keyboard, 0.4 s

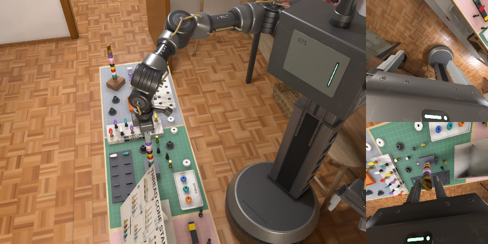R -137 924 769, 0 100 0, 22 0 -98, 32. L 424 758 347, 0 100 0, -63 0 78, 110. Camera 1160, 0 74 67, 100 0 0

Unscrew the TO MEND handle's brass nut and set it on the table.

R> r1 e3 x32
